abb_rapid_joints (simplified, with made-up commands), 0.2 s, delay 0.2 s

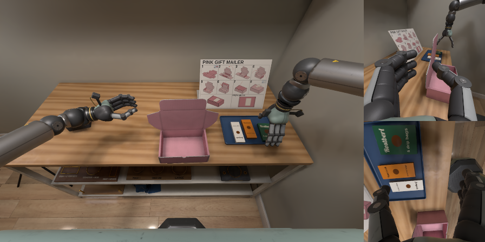R joints 104 54 -122 91 -70 8 -55, 539 -396 150, -1 0 -100, -100 0 1, 126, tips 0 -79 142, 23 78 145, 0 78 145, -23 78 144. L joints 42 64 -64 88 -7 53 147, 587 212 256, 29 -96 -1, -96 -29 -1, 30, tips 0 25 145, 23 -23 147, 0 -23 147, -23 -23 147. Torso joints 798. Base. Camera 130 0 719, 63 0 -78, 0 -100 0
T_ROB_R: MoveAbsJ [104.3,54.2,-121.8,90.5,-70.2,8.1,-54.8], v10, fine, tool0;
T_ROB_R: g_MoveTo 126.1;
T_ROB_R: Set_thumb [0.0,-79.4,142.4];
T_ROB_R: Set_index [23.0,77.9,144.7];
T_ROB_R: Set_middle [0.0,77.5,144.6];
T_ROB_R: Set_ring [-23.0,77.8,144.4];
T_ROB_L: MoveAbsJ [42.1,64.1,-64.0,87.7,-6.9,53.3,147.4], v10, fine, tool0;
T_ROB_L: g_MoveTo 29.9;
T_ROB_L: Set_thumb [0.0,24.7,145.2];
T_ROB_L: Set_index [23.0,-22.8,146.6];
T_ROB_L: Set_middle [0.0,-22.8,146.8];
T_ROB_L: Set_ring [-23.0,-23.1,147.0];
Set_torso [798.5];
Set_base [0.0,0.0,0.0];

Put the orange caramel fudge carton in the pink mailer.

T_ROB_R: MoveAbsJ [95.4,38.9,-122.3,63.8,-65.4,15.6,-63.2], v600, fine, tool0;
T_ROB_R: Set_thumb [0.0,-80.6,142.8];
T_ROB_R: Set_index [23.0,78.3,144.6];
T_ROB_R: Set_middle [0.0,77.9,144.5];
T_ROB_R: Set_ring [-23.0,77.6,144.8];
T_ROB_L: MoveAbsJ [41.9,64.3,-64.0,88.0,-6.8,53.3,147.5], v10, fine, tool0;
T_ROB_L: g_MoveTo 30.5;
T_ROB_L: Set_thumb [0.0,25.1,145.1];
T_ROB_L: Set_index [23.0,-22.9,146.5];
T_ROB_L: Set_middle [0.0,-23.4,146.8];
T_ROB_L: Set_ring [-23.0,-23.2,146.9];
Set_base [0.0,0.1,0.0];
